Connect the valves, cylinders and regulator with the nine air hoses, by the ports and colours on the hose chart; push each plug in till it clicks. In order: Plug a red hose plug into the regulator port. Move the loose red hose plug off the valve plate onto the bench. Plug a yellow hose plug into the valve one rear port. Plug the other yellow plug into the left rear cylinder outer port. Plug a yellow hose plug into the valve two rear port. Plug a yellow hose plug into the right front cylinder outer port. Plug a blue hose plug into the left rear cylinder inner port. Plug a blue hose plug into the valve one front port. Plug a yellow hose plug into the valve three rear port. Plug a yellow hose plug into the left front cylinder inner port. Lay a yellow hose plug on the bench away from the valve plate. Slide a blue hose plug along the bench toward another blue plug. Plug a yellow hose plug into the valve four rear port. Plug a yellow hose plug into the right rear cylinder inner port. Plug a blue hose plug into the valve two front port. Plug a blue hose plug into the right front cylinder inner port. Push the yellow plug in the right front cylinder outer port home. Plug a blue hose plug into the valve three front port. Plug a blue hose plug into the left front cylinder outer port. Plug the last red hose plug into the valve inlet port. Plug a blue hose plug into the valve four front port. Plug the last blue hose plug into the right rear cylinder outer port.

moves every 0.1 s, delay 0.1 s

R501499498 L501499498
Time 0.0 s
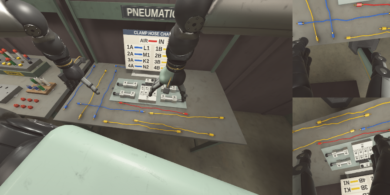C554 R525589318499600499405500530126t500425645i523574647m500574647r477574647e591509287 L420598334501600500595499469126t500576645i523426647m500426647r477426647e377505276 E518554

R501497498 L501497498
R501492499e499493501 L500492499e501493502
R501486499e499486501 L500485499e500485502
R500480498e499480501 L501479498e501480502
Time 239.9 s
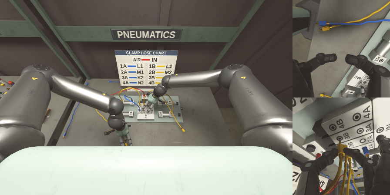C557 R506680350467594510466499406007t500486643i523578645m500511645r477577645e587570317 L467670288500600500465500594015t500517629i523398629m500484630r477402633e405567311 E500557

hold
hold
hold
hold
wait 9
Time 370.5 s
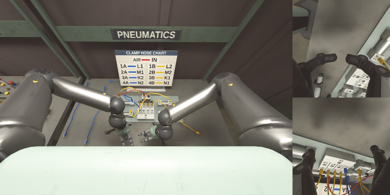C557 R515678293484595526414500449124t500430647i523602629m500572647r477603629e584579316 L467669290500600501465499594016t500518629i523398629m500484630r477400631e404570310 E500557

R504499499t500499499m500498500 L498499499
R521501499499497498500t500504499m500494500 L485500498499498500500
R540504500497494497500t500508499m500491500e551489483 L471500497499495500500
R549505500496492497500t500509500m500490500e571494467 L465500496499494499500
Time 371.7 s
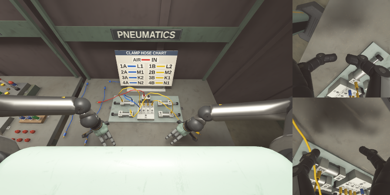C557 R565684295491599509430500429077t500446645i523602629m500541643r477603629e635568279 L431671288502600498445503584016t500518629i523398629m500484630r477400631e366561273 E500557

R550505501495493497500t500509497m500490490 L464500497499494500500
R549505501495493498500t500509494m500491495 L464501498499493500500
R549506501495493498500t500509491m500490498 L464501498499493500500
R550505501495493498500t500510488m500490499 L465501498499494499500
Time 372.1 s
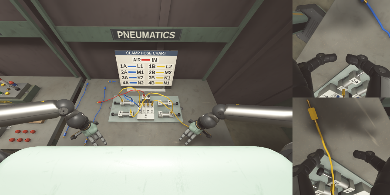C557 R584687295493600501437496422056t500455643i523602629m500529631r477603629e640564271 L417671288503600497438504579016t500518629i523398629m500484630r477400631e360559261 E500557

R546504501496493498500t500510489m500489499 L465501498499494499500
R529503500498495498500t500510493m500495500 L463501497499493500500
R509501499499498499500t500508497m500495500 L467500497500494500500
Rt500506499 L479500498500496500500
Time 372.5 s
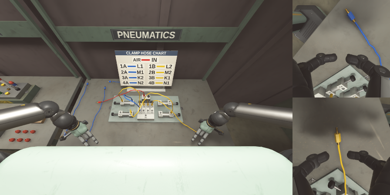C557 R602689296496600495445493417032t500468630i523602629m500518631r477603629e643562265 L401671287504600496431506572016t500518629i523398629m500484630r477400631e357556248 E500557

Rt500506500 L493500499
Rt500507500
hold
Rt500505500
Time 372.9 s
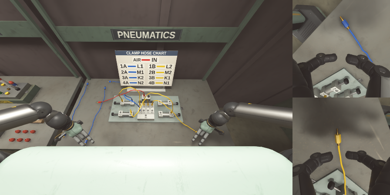C557 R602689296496600494445493417022t500476629i523602629m500516631r477603629e643562265 L396672287504600496429506570016t500518629i523398629m500484630r477400631e357555244 E500557

Rt500504500
R505507496t500504500
R514521491500501500500t500502499i500499501m500495498r500499501
R517527489t500501500i500501500m500501500r500500499
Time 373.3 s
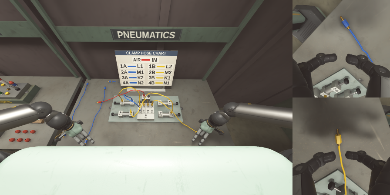C557 R603690296496600494445493417017t500481629i523602629m500515631r477603629e643562265 L396672287504600496429506570016t500518629i523398629m500484630r477400631e357555244 E500557

R513524492t500501500m500501500
R507518495t500501500
R504513497r500502498
R501510499r500502498
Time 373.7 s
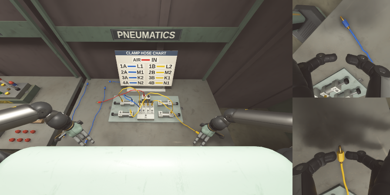C557 R609700292496600494445493417015t500482629i523602630m500515630r477599632e641566266 L396671287504600496429506570016t500518629i523398629m500484630r477400631e356555244 E500557

R500510499
R500508499
Rr500502498
hold
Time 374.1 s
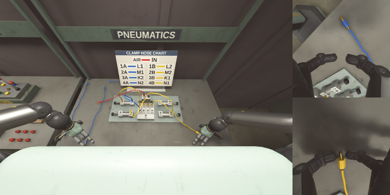C557 R609705292496600494445493417015t500482629i523602630m500515630r477598633e640569268 L396672287504600496429506570016t500518629i523398629m500484630r477400631e357555244 E500557

hold
Rt500504500i500501499m500497500r500506495
Rt500505500m500496500
Rt500505500m500496500
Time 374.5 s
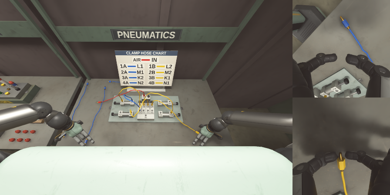C557 R609705292496600494445493417013t500484629i523602630m500514630r477599633e640568268 L396672287504600496429506570016t500518629i523398629m500484630r477400631e357555244 E500557

Rt500504500m500495500
Rt500504500m500496500
Rm500495500
Rt500504500m500495501
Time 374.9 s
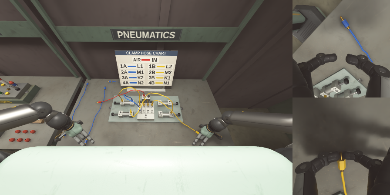C557 R609705292496600494445493417003t500488629i523601631m500509630r477603629e640568268 L396672287504600496429506570016t500518629i523398629m500484630r477400631e357555244 E500557

Rt500502498i500501499m500495498
Rt500509493i500499501m500485489r500497502
Rt500513489i500496503m500479482r500494505
R499496499t500512491i500495504m500481485r500494505
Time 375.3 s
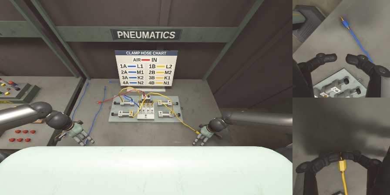C557 R609705292496600494445493417000t500490629i523600631m500507630r477601631e640568268 L396672287504600496429506570016t500518629i523398629m500484630r477400631e357555244 E500557

R499490499t500514491i500495504m500479484r500494505
R493486497500502500500i500494505m500478484r500494505
R483487493500505501500i500494504m500478483r500493505
R471489490499507502500t500514490i500496503m500477482r500496503
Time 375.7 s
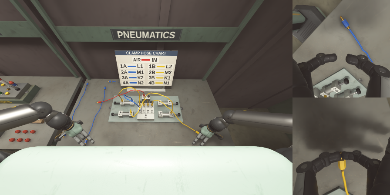C557 R607701291496600494443493418000t500491629i523594637m500507630r477594637e641567266 L396672287504600496429506570016t500518629i523398629m500484630r477400631e357555244 E500557

R462491486498509502500
R456493484498511502500t500515489i500497502m500476480r500498501
R455493484498511502500i500499501m500475479r500499500
R455493484498511502500t500516489r500499501e492509515
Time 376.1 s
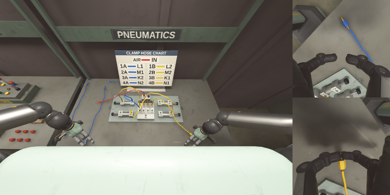C557 R590697285492599493432489428000t500491629i523590639m500507630r477589640e641568267 L396672287504600496429506570016t500518629i523398629m500484630r477400631e357555244 E500557

R455494484498512502500t500516488i500499500m500474478r500496502e490511517
R455494485498512502500i500499500m500473477e488513518
R454494487498513502500t500517487i500499500m500473476r500499500e485516520
R453495489499514501500i500495503e482518523
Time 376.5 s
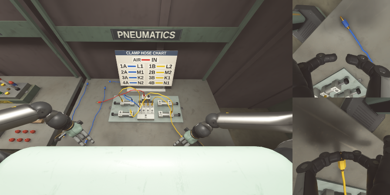C557 R570694279488599492420486442000t500491629i523588640m500507631r477583644e637573274 L396671287504600496429506570016t500518629i523398629m500484630r477400631e357555244 E500557

R452496492500516500500t500518487i500493504m500472475
R451497494500517500500
R453498495500517500500
R453497495500517501500i500497501m500472474r500505497
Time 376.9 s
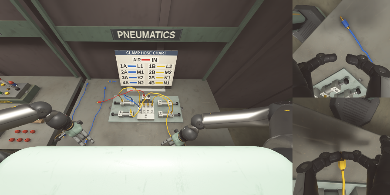C557 R549693276486599494408485463000t500491629i523582643m500507631r477584643e627582284 L396671287504600496429506570016t500518629i523398629m500484630r477400631e357555243 E500557

R452497494500517501500
R452497494500517500500i500497501e456525524
R453498495500517500500e453524522
R452499497500517500500e451525517
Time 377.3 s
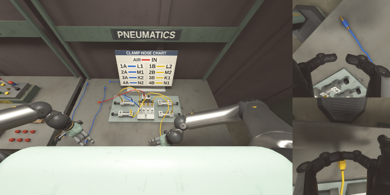C557 R528692274485599498402485487000t500491629i523579644m500507631r477588641e611593294 L396671287504600496429506570016t500518629i523398629m500484630r477400631e357555244 E500557

R453501498500518500500e450525512
R452502499500519500500e448524509
R453504500500518500500e448522504
R453505500500518500500e448520500
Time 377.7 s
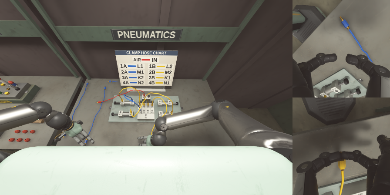C557 R507693273485599502402485514000t500491629i523579645m500507631r477588641e590604299 L396671287504600496429506570016t500518629i523398629m500484630r477400631e357555243 E500557

R452505501501519500500e448518496
R452505501501518500500e450516493
R453505501500518501500e453513491
R453505501500518501500e453511489
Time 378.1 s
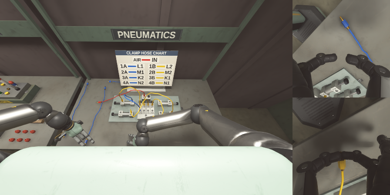C557 R486696274487599506409485540000t500491629i523579645m500507631r477588641e568612297 L396672287504600496429506570016t500518629i523398629m500484630r477400631e357555244 E500557

R455506502501516501500e454507488
R455508502501514501500
R457510502500512501500
R467511502500509500500
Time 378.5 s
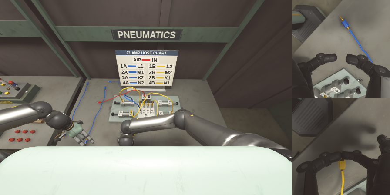C557 R466699275488599509421485560000t500491629i523579645m500507631r477588641e548616292 L397671287504600496429506570016t500518629i523398629m500484630r477400631e358555244 E500557

R481512501500505500500
R494509501501502501500
R500504500
hold
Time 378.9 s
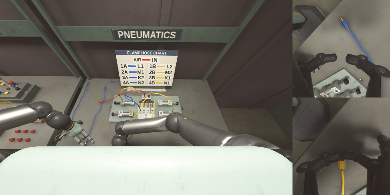C557 R459704276489599510426485565000t500491629i523579645m500507631r477588641e539616288 L397672287504600496429506570016t500518629i523398629m500484630r477400631e358555244 E500557

hold
hold
Rt500509494m500483488
Rt500499500m500499500
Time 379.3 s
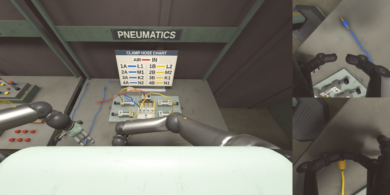C557 R458704276489599510426485565000t500491629i523579645m500507631r477588641e539616288 L397671287504600496429506570016t500518629i523398629m500484630r477400631e358555244 E500557

Rm500501500
hold
Rt500499500m500501500
R501499499m500501500
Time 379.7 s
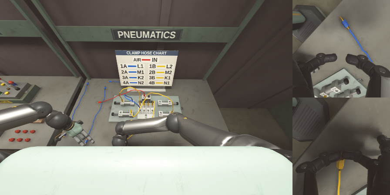C557 R458704276489599510426484565001t500490629i523579645m500508631r477588641e539616288 L397671287504600496429506570016t500518629i523398629m500484630r477400631e358555244 E500557

Rt500495499i500502499m500505499
Rt500490499i500512494m500510499r500507495
Rt500490500i500517491r500506496
Rt500494500i500515490r500510492
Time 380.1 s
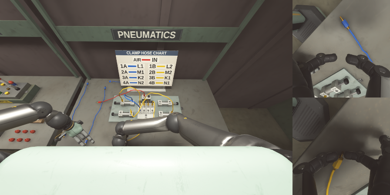C557 R458704276489599510426484565013t500484628i523585642m500515630r477591639e539616288 L397671287504600496429506570016t500518629i523398629m500484630r477400631e358555244 E500557

Rt500498500i500511492r500508494
Ri500508493r500508493
Ri500506495
Rt500500501
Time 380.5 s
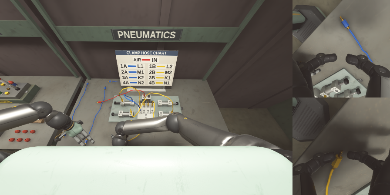C557 R458704276489599510426484565021t500480628i523599632m500519630r477600631e539616288 L397671287504600496429506570016t500518629i523398629m500484630r477400631e358555244 E500557

R501493499i500502498
R501482499m500499500r500501499
R504476499500501500500
R508475498e500498503
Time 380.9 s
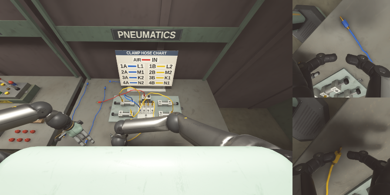C557 R458699276488599510426484565021t500480629i523602629m500518630r477602629e539616288 L397671287504600496429506570016t500518629i523398629m500484630r477400631e358555244 E500557

R519476498500502500500e506494510
R534477499500504500500e515485522
R546479499500506499500e521475533
R552480499500507499500e522467537
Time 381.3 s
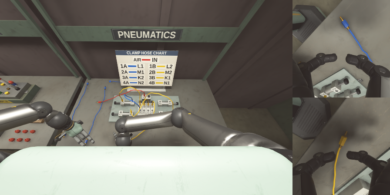C557 R469689275488599511429484569020t500480629i523602629m500518630r477602629e544614293 L397671287504600496429506570016t500518629i523398629m500484630r477400631e358555244 E500557

R552482498500507499500e522465535
R551482498500507499500e521462533
R552483499500507499500e521459530
R552486502499507499500e528464523
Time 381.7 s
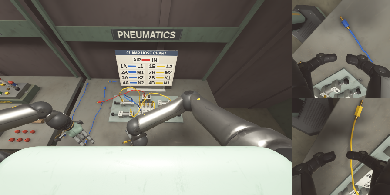C557 R490681275489599513437483576020t500480629i523602629m500518630r477602629e554599308 L397672287504600496429506570016t500518629i523398629m500484630r477400631e357555244 E500557

R553488507499508499500e547489505
R552489510499509499500e560504492
R553490511500510500500e559493494
R552491511500510500500e551471502
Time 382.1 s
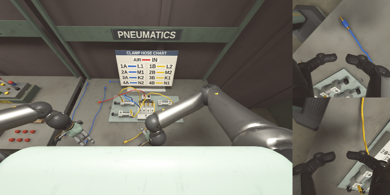C557 R513676279492599513447485583020t500480629i523602629m500518630r477602629e574592312 L397672287504600496429506570016t500518629i523398629m500484630r477400631e357555243 E500557

R551490511500509500500e547457503
R550490512500509500500e555462492
R539492508500508500500
R520496503
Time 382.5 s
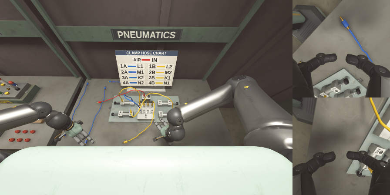C557 R535671285494599514460484590020t500480629i523602629m500518630r477602629e602576309 L396672287504600496429506570016t500518629i523398629m500484630r477400631e357555243 E500557

hold
hold
hold
hold
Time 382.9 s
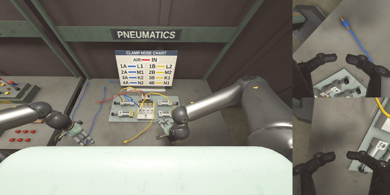C557 R536671285494599514461484591020t500480629i523602629m500518630r477602629e603576309 L396672287504600496429506570016t500518629i523398629m500484630r477400631e357555243 E500557

hold
R503500499
hold
R501500499
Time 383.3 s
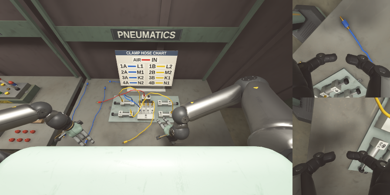C557 R537671285494599514461484591020t500480629i523602629m500518630r477602629e603576309 L396672287504600496429506570016t500518629i523398629m500484630r477400631e357555243 E500557

hold
hold
Rm500501501
Rt500494507m500507507
Rt500479515m500524516
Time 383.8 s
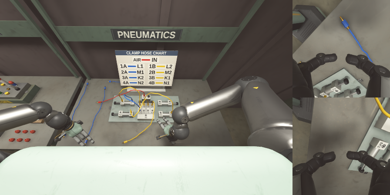C557 R537671285494599514461485591020t500480629i523602629m500518630r477602629e603576309 L396672287504600496429506570016t500518629i523398629m500484630r477400631e357555243 E500557

Rt500459517m500543516
Rt500454510m500547508
hold
Rt500478497m500516498
